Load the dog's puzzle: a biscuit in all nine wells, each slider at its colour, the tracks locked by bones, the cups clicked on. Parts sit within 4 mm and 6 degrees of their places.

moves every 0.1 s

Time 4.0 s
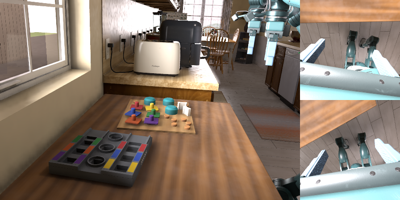C517 R610533541500600500536500593110e674491578 L600532471500600501535499594110e631498406

hold
B500501497
B501505490
B503510481
B504515471
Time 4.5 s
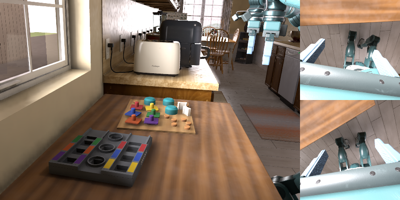C517 R610533542500600500540500592110e676491577 L598532473500600501539499592110e627498407

B505520462
B506524453
B507527446
B508529440
B510532436
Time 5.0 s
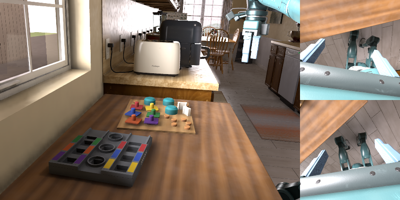C517 R613533548500600500557500582110e683491570 L587532483500600500557499582110e604498411

B510534432
B510536429
B511536428
B511535429
B510534431
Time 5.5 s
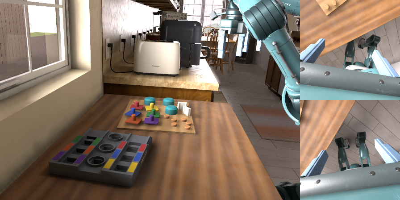C517 R617533555500600500577500563110e691491557 L574532499501600500577499564110e572498426

B509533433
B509531437
B508528443
B507525451
B506521459
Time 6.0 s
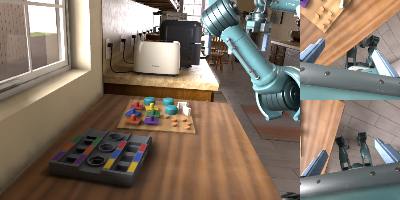C517 R622533559500600500589500546110e695491545 L569532513501600500588499547110e550498444

B505517466
B503512475
B501507485
hold
hold
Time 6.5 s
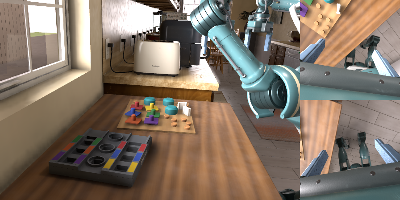C517 R624533561500600500592500539110e696491540 L568532519501600500592499540110e543498452

hold
hold
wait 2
L498500499500499500500
L494499497500497501500
L490499495501495502500
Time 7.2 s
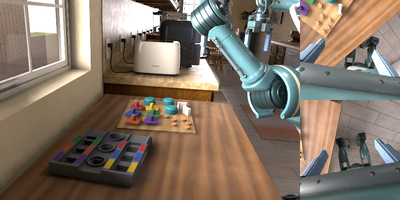C517 R624533561500600500592500539110e696491541 L567532519500600500591500542110e542498451

L487499492501494503500e501499487
L483498490501492503500e502499483
L480497488502491503500e501501481
L477498485502489504500e500502479
L475499482502488504500e500503476
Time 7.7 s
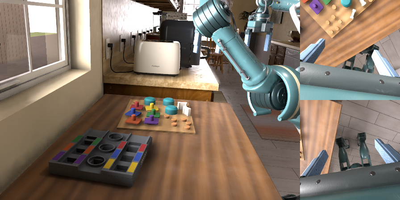C517 R624533561500600500592500539110e696491540 L555531512493600503581504558110e543499442

L473500479502486504500e500505474
L471501477503485503500e499508472
L471502475503485503500e499510472
L472505473502485502500e499512471
L472508471502484501500e499515471
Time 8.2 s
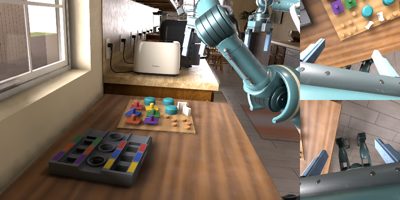C517 R624533561500600500592500539110e696491541 L540533498488599505562503579110e542504427

L473510471503484501500e499518471
L475513471503484500500e498520473
L477516472502485499500e497523475
L480519474502486499500e497525478
L483522477501487498500e496526481
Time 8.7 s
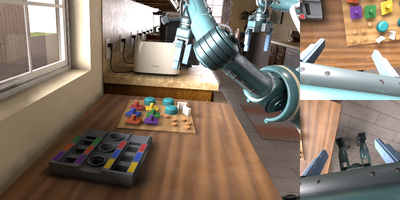C517 R624533561500600500592500539110e696491541 L527542483488599507537498593110e541516412

L486524481501488497500e495527484
L488526485501490497500e494529487
L491527489501492498500e493529491
L495527493500493498500e492529494
L497526498500494498500e491527499
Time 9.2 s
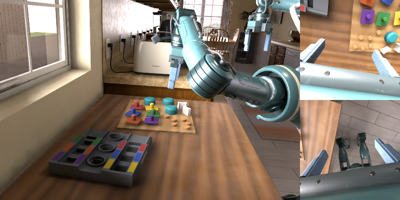C517 R624533561500600500592500539110e696491541 L523557477492599507521495598110e537532405

L499524502500495498500e490527503
L501522505500496499500e490524506
L502520507e490523508
L503518509499499501500e490520510
L504516511499499502500e490517512
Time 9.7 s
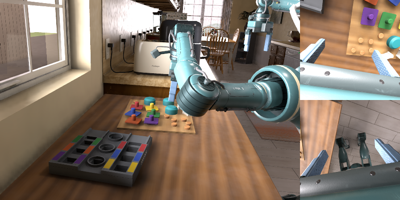C517 R624533561500600500592500539110e696491541 L524568480492599506516496599110e532545409

L505513513499500502500e490514513
L505510513500501503500e492509512
L505508512500501504500e492507513
L505506511499500504500e492506513
L505504510499501504500e493503513
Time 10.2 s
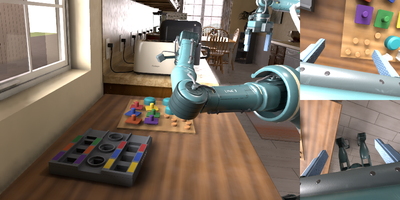C517 R624533561500600500592500539110e696491540 L526572487485599504517498599110e527551416

L504503510500501504500e495502510
L503502509500501504500e496501509
L503502507500501503500e496501508
L503501506500500503500
L502500505500500503500
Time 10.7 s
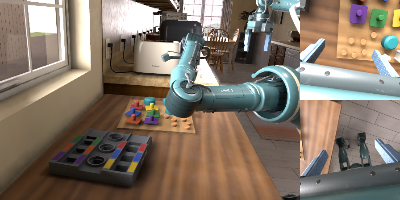C517 R624533561500600500592500539110e696491540 L528573491478597505518500598110e525551421

L501500504
L501500502500500501500
hold
hold
L500509501500500500460
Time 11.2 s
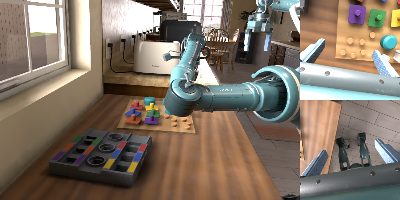C517 R624533561500600500592500539110e696491540 L528574492477597505518500598110e524551423

L499520502500500500460
L499529503500501500460
L499533504500501500460
L499528504500500500460
L500519503500500500460
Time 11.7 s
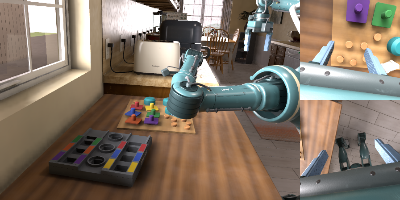C517 R624533561500600500592500539110e696491540 L528589494477597504519500598066e526552419

L500510501500500500466
hold
L500500500
hold
L500501500
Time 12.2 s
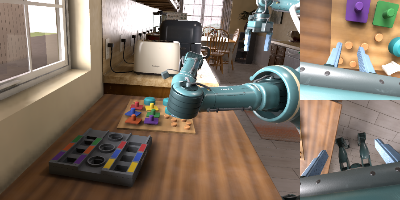C517 R624533561500600500592500539110e696491540 L528590494477597504519500598037e526552419

L500507500
L500514500
L499518500
L500520500
L500516500
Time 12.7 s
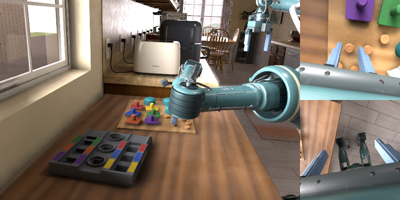C517 R624533561500600500592500539110e696491540 L528599494477597504519500598037e526552418

L500511500
hold
L500501500
hold
L500500500500500500483
hold
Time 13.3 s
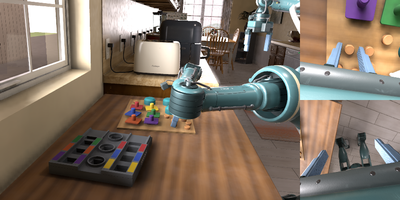C517 R624533561500600500592500539110e696491540 L528601494477597504519500598032e526552418

hold
hold
hold
hold
L498487498500500500497
L495474495
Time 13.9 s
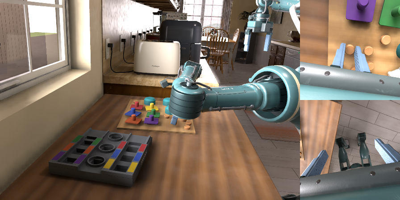C517 R624533561500600500592500539110e696491540 L527597493477597504519500598022e527552417

L489467488
L481467480
L473476471
L468488465e520497468
L465495463e522499468
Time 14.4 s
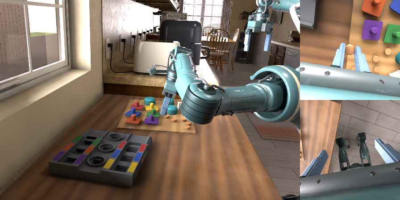C517 R624532561500600500592500539110e696491540 L514585479477597505519500598022e533549406

L464498463e521499473
L465498463e519499478
L465497463
L465497463
L464498462
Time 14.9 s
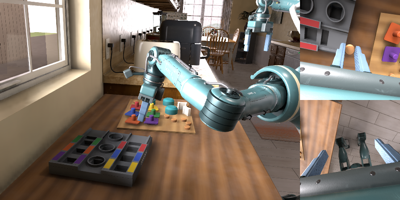C517 R624533561500600500592500539110e696491540 L496583461477597505519500598022e544549394

L464498462
L465498463
L465498463e502502498
L465497463e500503500
L465497463e495501504
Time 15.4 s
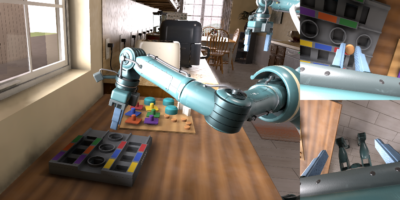C517 R624533561500600500592500539110e696491540 L475582438477597505519500598022e546549391

L464497463
L464498464
L464498463
L465499464
L467502466
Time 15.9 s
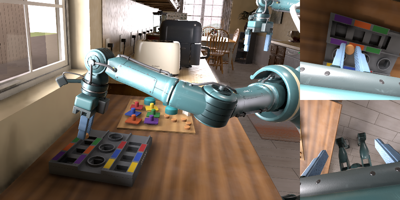C517 R624533561500600500592500539110e696491541 L457581419477597505519499598022e540548397

L476509476
L486514487
L493510496
L498503500
hold
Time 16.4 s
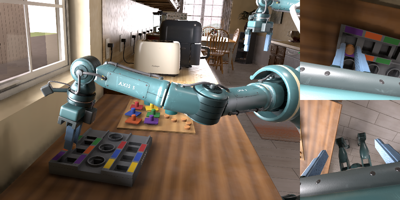C517 R624533561500600500592500539110e696491541 L450586412477597505519500598022e536548402

hold
L498508502
L496516503500501500500
L495520503500502500500
L496521503
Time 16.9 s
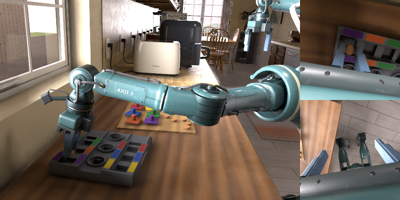C517 R624533561500600500592500539110e696491541 L449593413477597505520500598022e536549402

L498517502
L500512501500501500506
hold
L500501500500500500500
L500500500
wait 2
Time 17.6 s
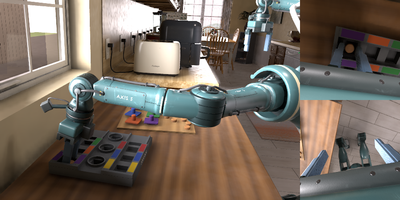C517 R624533561500600500592500539110e696491541 L448597413477597505521500598028e536550402

hold
L502487503
L506474507500500500509
L517473518
L526479530500500499500
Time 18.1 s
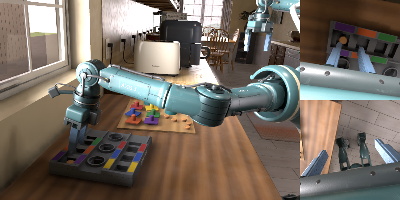C517 R624533561500600500592500539110e696491541 L453588419477597505521500598037e538549400

L532488536
L535496539500500498500e510501489
L536500540e507504492
L535501541500500498500
L536501541500500498500
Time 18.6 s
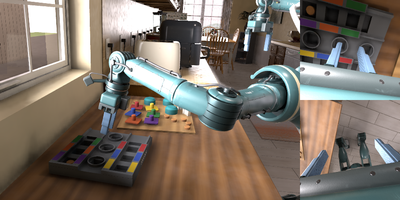C517 R624532561500600500592500539110e695491540 L472585441479598504521501598037e543549395

L536502541500500498500
L535501541500500498500
L536501541500500498500
L535501541500500498500
L535500541500500498500e487504514
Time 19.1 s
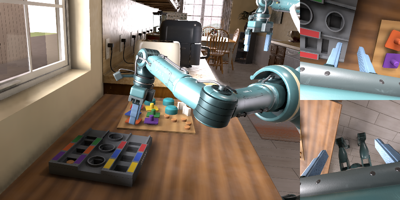C517 R624533561500600500592500539110e696491540 L492586463481598503521501598037e540548397

L535500541e485505517
L535500540500500498500e484504519
L535500540e482503524
L535501541500500498500e481504528
L535501541500500498500e480505533
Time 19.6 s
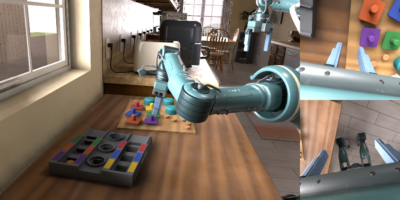C517 R624533561500600500592500539110e696491540 L509586483484599503521501598037e531550410

L535501540500500498500
L534503539
L532508537500500498500
L525511529
L517513519
